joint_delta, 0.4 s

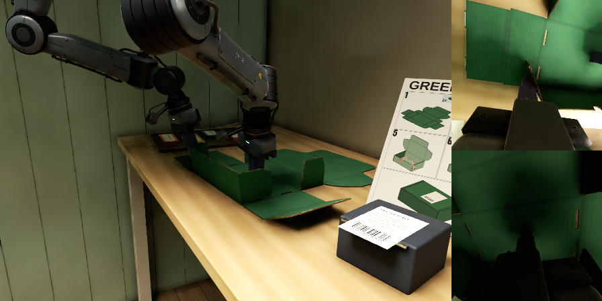R joints 15 4 -38 60 -29 -54 58, 434 -16 17, 12 18 -98, 10 -98 -17, 0. L joints -17 15 -20 98 -13 -59 41, 335 160 51, 26 -11 -96, 5 -99 13, 0. Torso joints 631. Base. Camera 11 -723 322, 41 87 -28, 90 -43 0

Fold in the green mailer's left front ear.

R500499492489510511496500 L557476397468596472493500 B500500500
